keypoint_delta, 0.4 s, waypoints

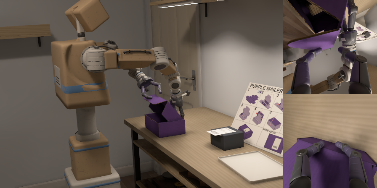R 175 542 2059, 9 90 43, 42 36 -83, 29, tips 0 -23 146, 0 23 147. L 50 409 2045, 45 49 -74, 88 -38 29, 43, tips 0 31 146, 0 -29 146. Base. Camera 1458, -1 19 98, 100 6 0

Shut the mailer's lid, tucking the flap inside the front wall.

R501499501498498503502502496t500500500i500500500 L493535499507496503501504501t500500500i500498500 B500500499
